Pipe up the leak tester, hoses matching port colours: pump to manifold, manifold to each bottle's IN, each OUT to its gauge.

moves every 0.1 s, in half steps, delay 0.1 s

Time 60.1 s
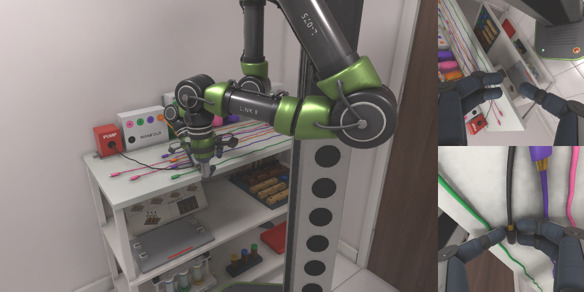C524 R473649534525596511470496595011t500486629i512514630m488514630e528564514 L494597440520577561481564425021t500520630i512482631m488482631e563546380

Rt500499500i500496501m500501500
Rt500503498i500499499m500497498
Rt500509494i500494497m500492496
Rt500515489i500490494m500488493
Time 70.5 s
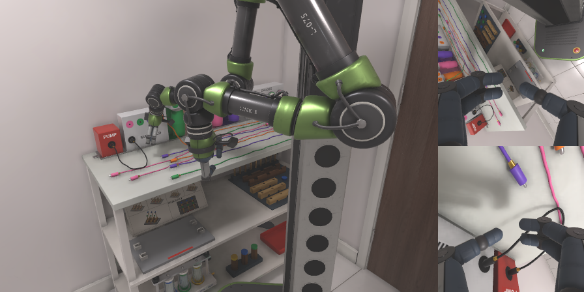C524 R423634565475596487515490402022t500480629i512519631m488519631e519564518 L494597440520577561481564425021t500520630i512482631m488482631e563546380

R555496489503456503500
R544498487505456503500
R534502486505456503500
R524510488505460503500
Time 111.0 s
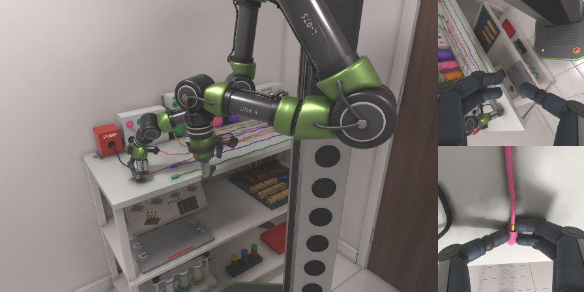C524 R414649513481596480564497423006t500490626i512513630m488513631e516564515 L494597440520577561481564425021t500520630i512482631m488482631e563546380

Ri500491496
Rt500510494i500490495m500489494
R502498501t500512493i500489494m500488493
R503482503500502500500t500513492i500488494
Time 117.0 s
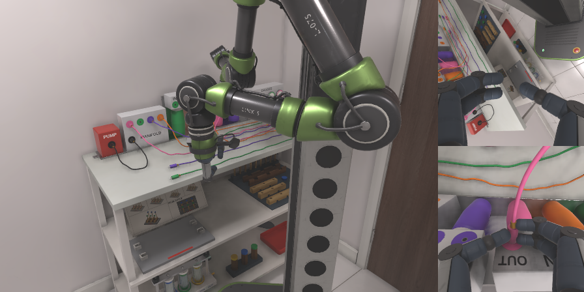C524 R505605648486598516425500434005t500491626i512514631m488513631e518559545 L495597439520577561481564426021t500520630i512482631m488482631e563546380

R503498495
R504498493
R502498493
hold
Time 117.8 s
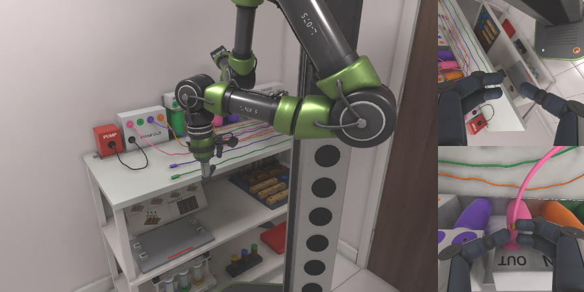C524 R505605648486598516425500434005t500491627i512513631m488513631e518560543 L494597440520577561481564425021t500520630i512482631m488482631e563546381

Rt500512492m500486492
Ri500487492
hold
hold
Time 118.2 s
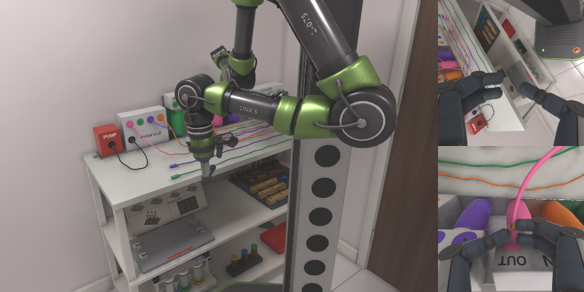C524 R505605648486598516425500434005t500491626i512513631m488513631e518560543 L494597440520577561481564425021t500520630i512482631m488482631e563546380

hold
hold
hold
hold
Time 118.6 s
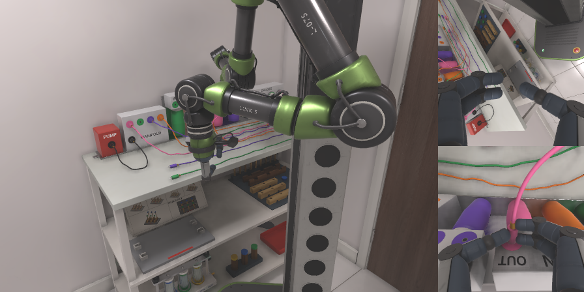C524 R505605648486598516425500434005t500491626i512513631m488513631e518560543 L494597440520577561481564425021t500520630i512482631m488482631e563546380

Rt500510494i500489494m500489493
Rt500502498i500496496m500496496
Rt500492502i500503499m500503499
Rt500490503i500505500m500506499
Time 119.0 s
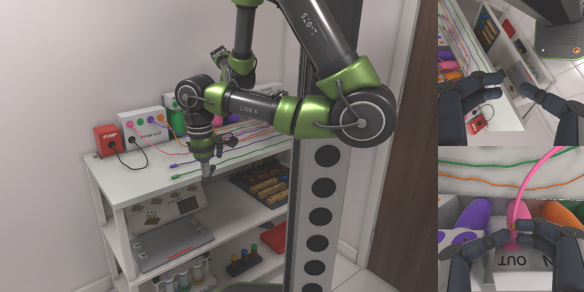C524 R505605648486598516425500434007t500489626i512514630m488513630e518560543 L494597440520577561481564425021t500520630i512482631m488482631e563546380

Rt500489503i500506500m500507500
Rt500493502m500505500
Rt500498501i500502500m500502500
hold
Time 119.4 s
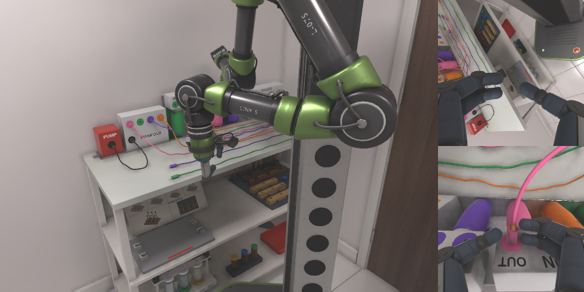C524 R506605648486598516425500434023t500479630i512519630m488519630e518560543 L494597440520577561481564425021t500520630i512482631m488482631e563546380

R500488492t500501500m500499500
R502474483500498502500
R498464466500494502500
R489462447499486502500
R471472423499478502500
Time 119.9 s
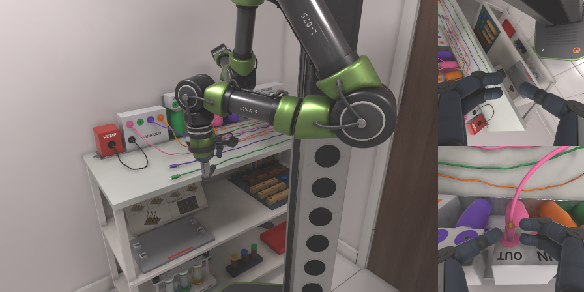C524 R506601644485598516427500432022t500480630i512519630m488519630e519561539 L494597440520577561481564425021t500520630i512482631m488482631e563546380

R452482405497472505500
R439496394497468505500
R430506390495466505500
R426514391495464505500
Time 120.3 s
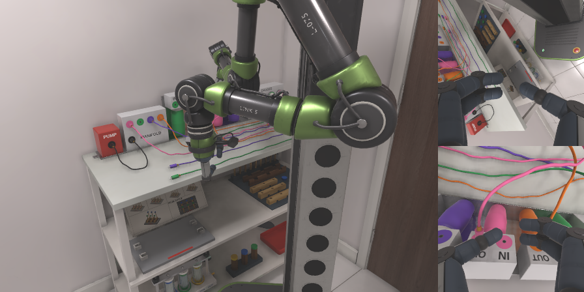C524 R497598628481597511439497421022t500480630i512519630m488518630e521563525 L494597440520577561481564425021t500520630i512482631m488482631e563546380

R422520394495464505500
R423524395495466505500
R421526398495466505500
R423528397495466505500
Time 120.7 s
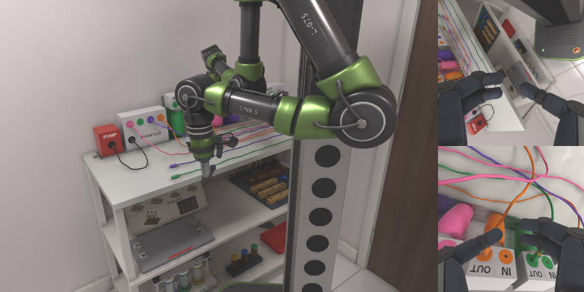C524 R483602609477597504458494410022t500480630i512519630m488518630e526564513 L494597440520577561481564425021t500520630i512482631m488482631e563546380

R423530397495466505500
R427532396497466505500
R427534394497466505500
R432536393497466503500
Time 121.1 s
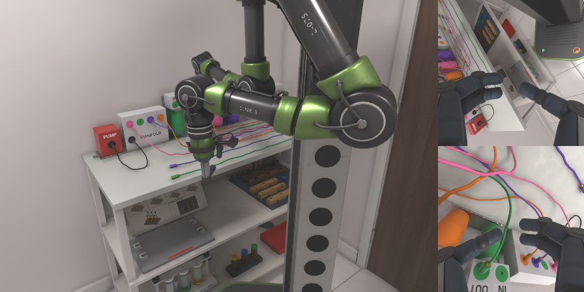C524 R469607590474597497477491403022t500480630i512519630m488518630e532563506 L494597440520577561481564425021t500520630i512482631m488482631e563546380

R434538393499466502500
R440542391499464502500
R444546388499464504500
R451548386501462504500
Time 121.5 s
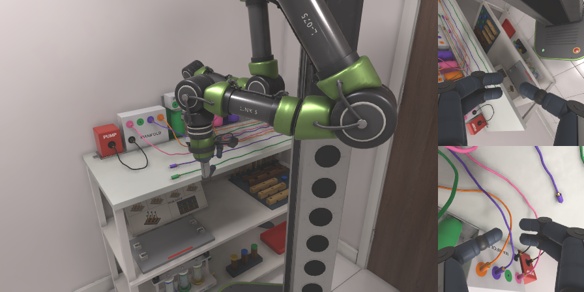C524 R458614571475596491499491400022t500480630i512519630m488518630e539562504 L494597440520577561481564425021t500520630i512482631m488482631e563546380

R456552387501462504500
R464558387503460503500
R471562390503460505500
R481568398505460505500
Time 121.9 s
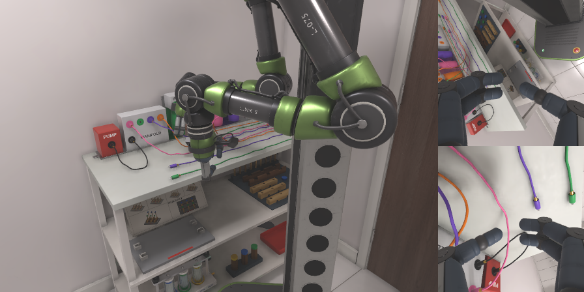C524 R450624551476596487522492403022t500480630i512519630m488518630e547561506 L494597440520577561481564425021t500520630i512482631m488482631e563546380

R489568414505462505500
R495560439503468503500
R497548464503476503500
R500530484500486502500
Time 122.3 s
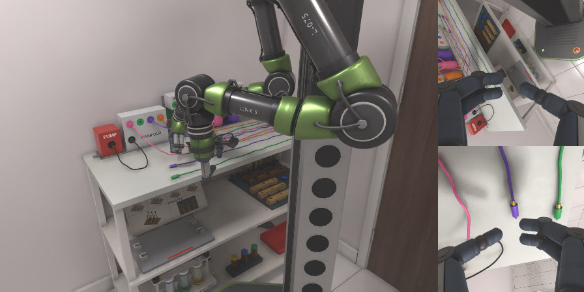C524 R448635537477596485543496410022t500480630i512519630m488518630e550560509 L494597440520577561481564425021t500520630i512482631m488482631e563546380

R501516494
hold
R500500500
hold
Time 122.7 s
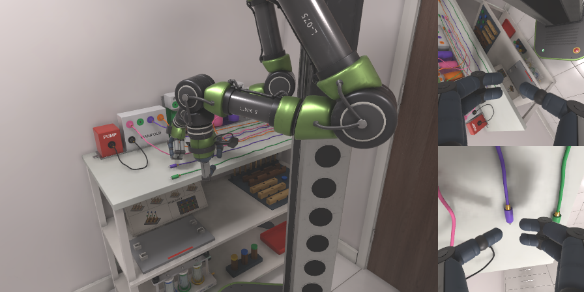C524 R448638535477596484547496412022t500480630i512519630m488518630e550560510 L494597440520577561481564425021t500520630i512482631m488482631e563546380

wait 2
R500512502
R501526504
R501538504
R503540503
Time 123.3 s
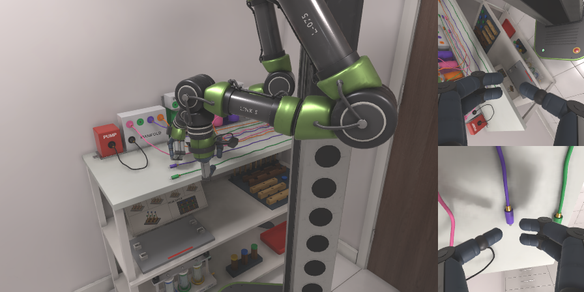C524 R448641536477596484547496412022t500480630i512519630m488518630e549560510 L494597440520577561481564425021t500520630i512482631m488482631e563546380

R502536501
R502530501
R500524500
R500518500
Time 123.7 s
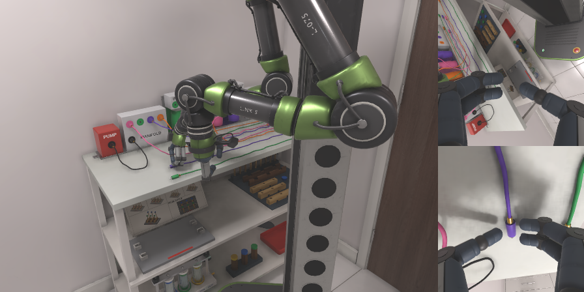C524 R449647536477596484547496412022t500480630i512519630m488518630e547561510 L494597440520577561481564425021t500520630i512482631m488482631e563546380

R500512500
hold
hold
hold
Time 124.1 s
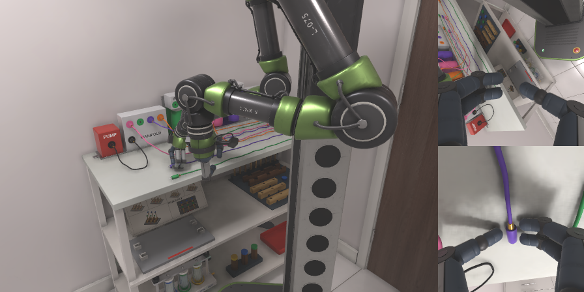C524 R448649536477596484547497412021t500480629i512519630m488518630e547561510 L494597440520577561481564425021t500520630i512482631m488482631e563546380

Rt500505500i500495500m500495500
hold
hold
Rt500505500i500496500m500495500
Rt500505500i500496501m500495500
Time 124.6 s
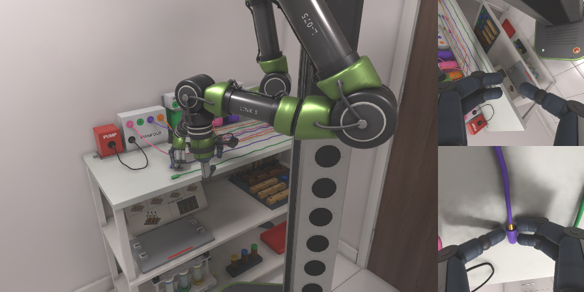C524 R448649536477596484547497412012t500485629i512515630m488514630e547561510 L494597440520577561481564425021t500520630i512482631m488482631e563546380

Rt500500501i500496501m500500501
Rt500502499i500499500m500498499
Rt500509494i500495497m500493496
Rt500515489i500491494m500489493
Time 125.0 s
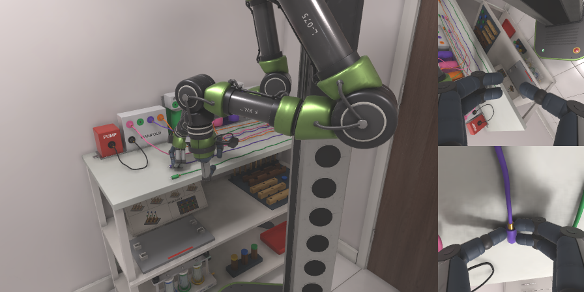C524 R448649536477596484547497412009t500486630i512513630m488513631e547561510 L494597440520577561481564425021t500520630i512482631m488482631e563546380

Rt500515489i500489494m500488493
Rt500514491i500488494m500487493
hold
Rt500512493
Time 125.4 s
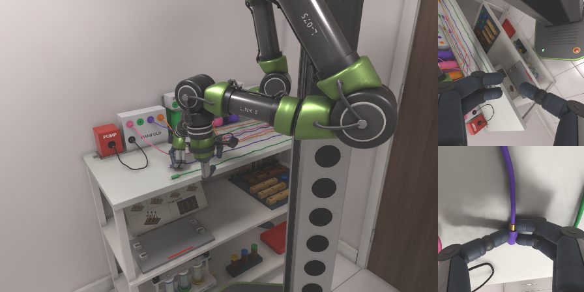C524 R448649536477596484547496412005t500490626i512513630m488513631e547561510 L494597440520577561481564425021t500520630i512482631m488482631e563546380

Rm500487492
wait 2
R500492502500502500500
R501474506
R501452522498508499500
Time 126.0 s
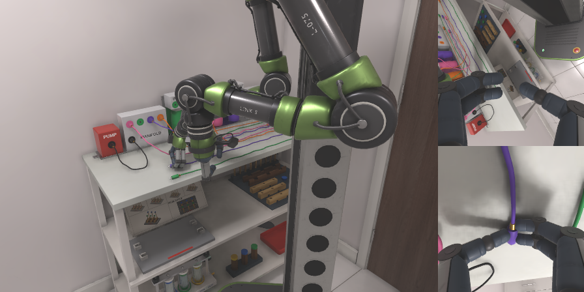C524 R449647536477596484546496411005t500490626i512513630m488513631e547561510 L494597440520577561481564425021t500520630i512482631m488482631e563546380

R502430543495514497500t500509495i500491495m500489494
R506420566493522496500t500508497i500492496m500490495
R515416585491528496500
R526422597491532496500t500508496
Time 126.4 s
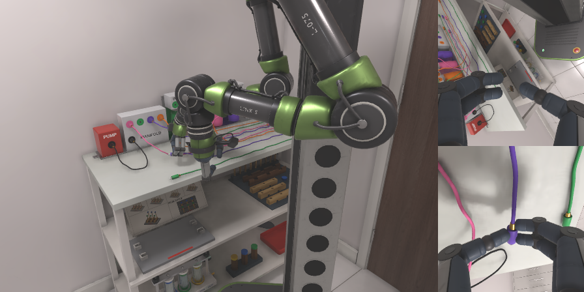C524 R450634546477596483535492407006t500490627i512513631m488513631e546561506 L494597440520577561481564425021t500520630i512482631m488482631e563546380

R537428602491534496500t500510494i500490494m500489493
R548434603493534496500t500512492i500488493m500487492
R558438601493534496500t500513492i500487493m500486492
R568442599495534495500
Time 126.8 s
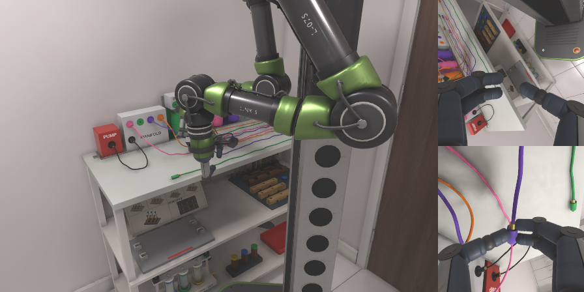C524 R457622564475595483515486402005t500491626i512513631m488513632e541562502 L494597440520577561481564425021t500520630i512482631m488482631e563546380

R575446595497532497500
R581452593497532497500m500486491
R586456590499530496500
R590458589499530496500
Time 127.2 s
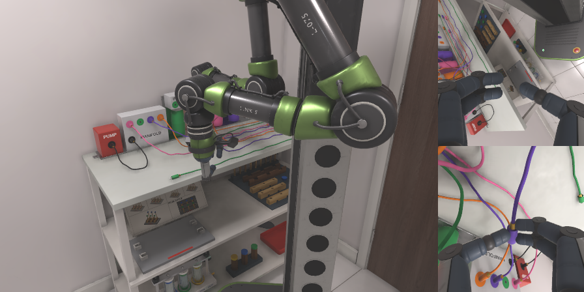C524 R471613581473595485496483401005t500491627i512513631m488513632e534562501 L494597440520577561481564425021t500520630i512482631m488482631e563546380

R593462586501530498500
R595466584503530497500
R597470583505528497500
R597474583505528495500
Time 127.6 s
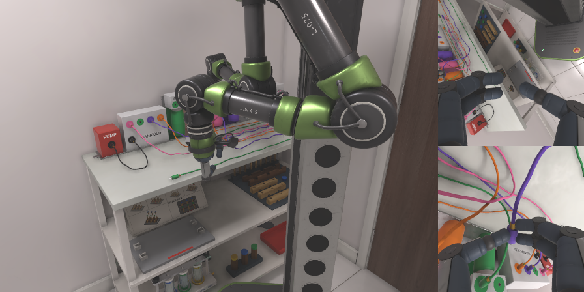C524 R488607596472596491478484404005t500491627i512513631m488513632e529563504 L494597440520577561481564425021t500520630i512482631m488482631e563546380

R597476585505528495500
R597480585505530495500
R598482587505530495500
R596486588507532494500
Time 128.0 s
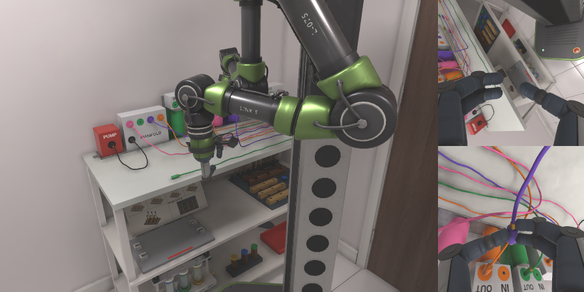C524 R505603612473596498461487409005t500491627i512513631m488513632e525564513 L494597440520577561481564425021t500520630i512482631m488482631e563546380

R594488590507532494500
R592492591507532494500
R589496593507532494500
R586500598508532492500
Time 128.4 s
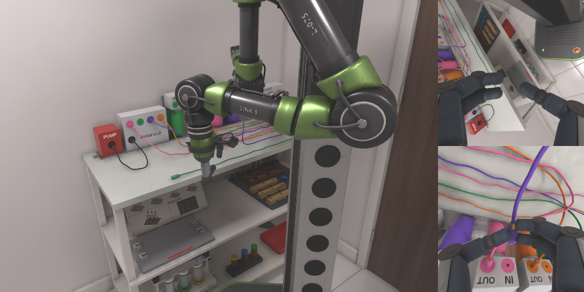C524 R521602628476597506443492418005t500491627i512513631m488513632e524563526 L494597440520577561481564425021t500520630i512482631m488482631e563546380

R579504604508532492500
R567508603506530492500
R551512599506528492500
R532512581504522493500
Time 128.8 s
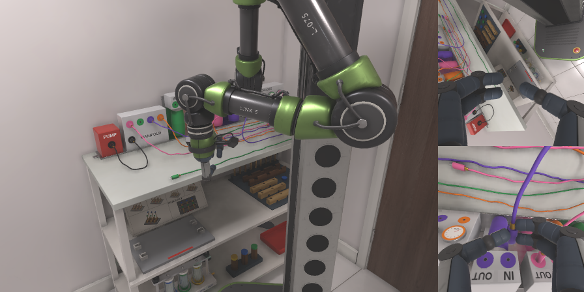C524 R534603647482597514429497430005t500491627i512513631m488513632e526560541 L494597440520577561481564425021t500520630i512482631m488482631e563546380

R513510561
R499506537501506498500
Rt500509494i500490494m500489493
Rt500508496i500491495m500490494
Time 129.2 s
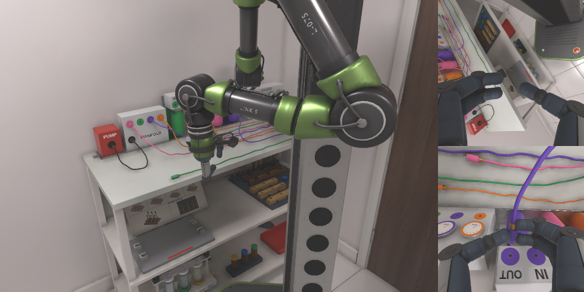C524 R535605656485598516425499434005t500491627i512513631m488513632e526558549 L494597440520577561481564425021t500520630i512482631m488482631e563546381

R500498498502500500500
hold
hold
hold
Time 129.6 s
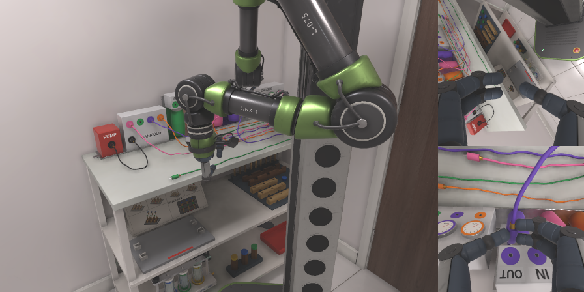C524 R535605656485598516425500434005t500490627i512513631m488513632e526558549 L494597440520577561481564425021t500520630i512482631m488482631e563546380

hold
hold
R493498506
R487496515
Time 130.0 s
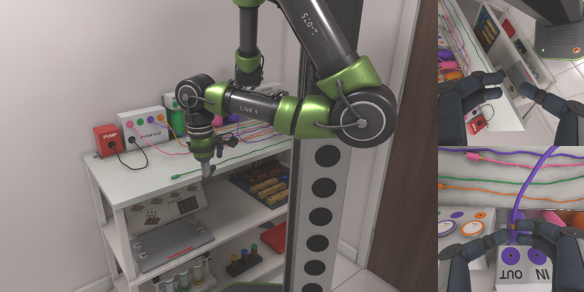C524 R535605656485598516425500434005t500490627i512513631m488513632e526558549 L494597440520577561481564425021t500520630i512482631m488482631e563546380

R483496523500498500500
R483496525
R484498520
R488498517
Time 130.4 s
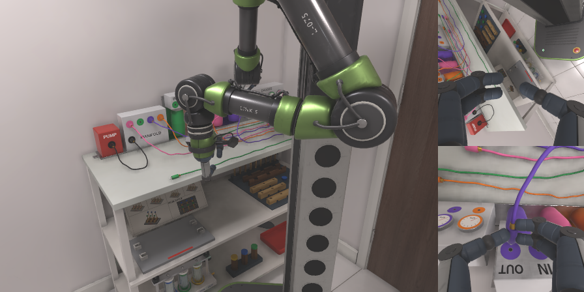C524 R532605660485598516425500434005t500490627i512513631m488513632e525556553 L494597440520577561481564425021t500520630i512482631m488482631e563546380

R489498513
R491498513
R488496517
R485498522
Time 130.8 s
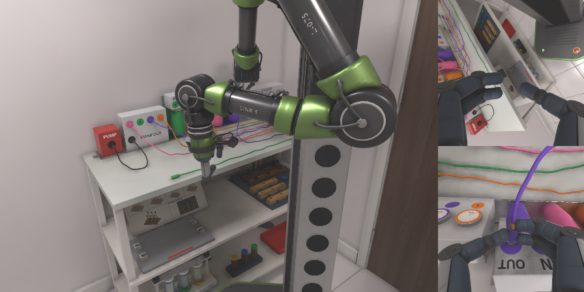C524 R531605663485598516425500434005t500490627i512513631m488513632e525555556 L494597440520577561481564425021t500520630i512482631m488482631e563546381

R479498530t500510494i500489494m500488493
R476498535t500511493i500488493m500487492
R478498534t500512492i500487493m500486492
R483498525
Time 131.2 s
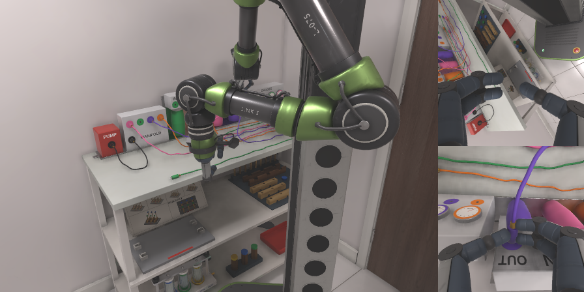C524 R530605665486598515425499434005t500491626i512514631m488513631e524553559 L495597439520577561481564426021t500520630i512482631m488482631e563546380

R491498513
R499498502
R503498495
R504498493
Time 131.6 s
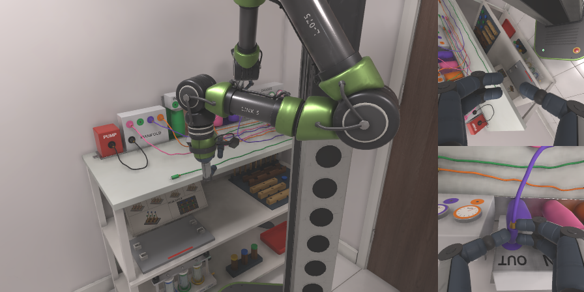C524 R530605664485598516425500433005t500491626i512513631m488513632e524554557 L494597440520577561481564425021t500520630i512482631m488482631e563546381

hold
R501498494
hold
Rt500509495i500489494m500488493
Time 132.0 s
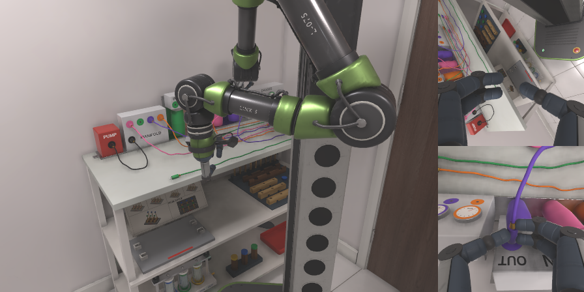C524 R530605664485598516425500433005t500491626i512513631m488513632e524554557 L494597441520577561481564425021t500520630i512482631m488482631e563546381

hold
Rt500510494
Rt500506497i500493496m500492495
Rt500497500i500500498m500500497
Rt500490503i500505500m500505499
Rt500490503i500506500m500506499
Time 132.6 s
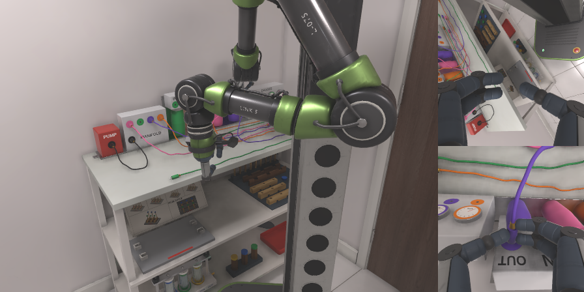C524 R530605664485598516425500434009t500488627i512514630m488513630e525554557 L494597440520577561481564425021t500520630i512482631m488482631e563546381

Rt500490503m500506500
Rt500496501m500503500
Rt500499500i500501500
R499496496
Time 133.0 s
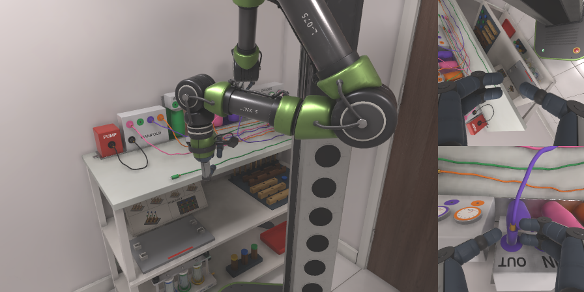C524 R530605664485598516425500434023t500479630i512519631m488519630e525554557 L494597440520577561481564425021t500520630i512482631m488482631e563546380

R500482490t500501500i500499500
R499468478500498500500
R490458459500494500500
R476460438499490502500
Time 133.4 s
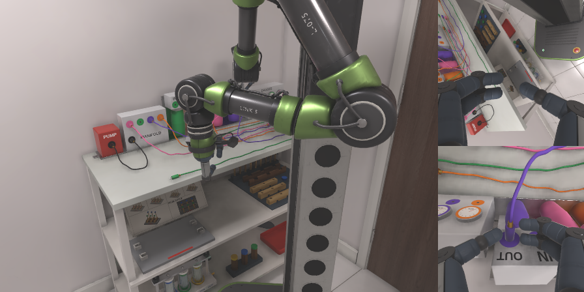C524 R530601661485598516426500433021t500480630i512518631m488519630e525556554 L494597440520577561481564425021t500520630i512482631m488482631e563546381

R453468419499486504500
R435476405497482505500
R422486400497480505500
R415494397495478505500
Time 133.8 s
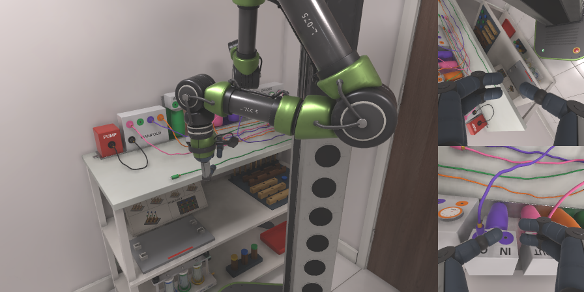C524 R520596646482597514433498426021t500480630i512518631m488519630e523560541 L494597440520577561481564425021t500520630i512482631m488482631e563546380

R411502398495478505500
R412504400495478505500
R412506402493478506500
R412508402493478506500
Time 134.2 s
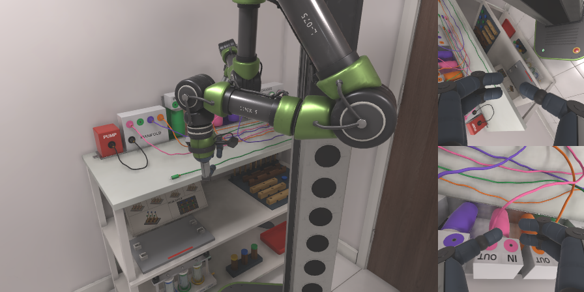C524 R504597628478597508444494418021t500480630i512518631m488519630e522563527 L494597440520577561481564425021t500520630i512482631m488482631e563546380

R412512400493478506500
R412514400495478505500
R414514400495476505500
R415516399495476505500
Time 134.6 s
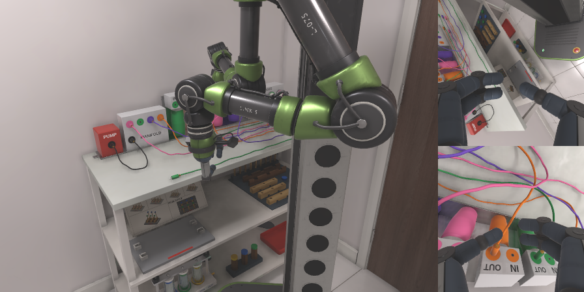C524 R488599610474597502456490411021t500480630i512518631m488519630e525564515 L494597440520577561481564425021t500520630i512482631m488482631e563546380

R419518396495476505500
R421520396495474503500
R423520395495472503500
R425522395495472503500
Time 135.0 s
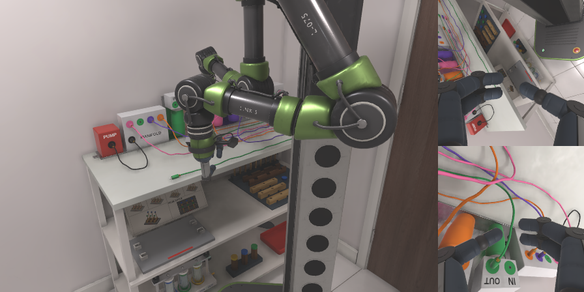C524 R474603592473596495470487405021t500480630i512518631m488519630e530563507 L494597440520577561481564425021t500520630i512482631m488482631e563546380

R428524392497472505500
R431528389497470503500
R437530388499468502500
R443532386499468502500
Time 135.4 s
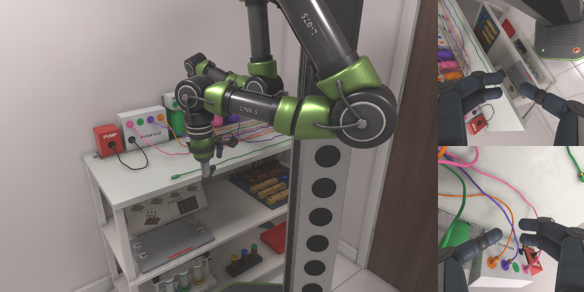C524 R461607572474596489488486402021t500480630i512518631m488519630e537562504 L494597440520577561481564425021t500520630i512482631m488482631e563546380

R448536383499466502500
R454538381500466502500
R462544380501464504500
R468546380503462503500
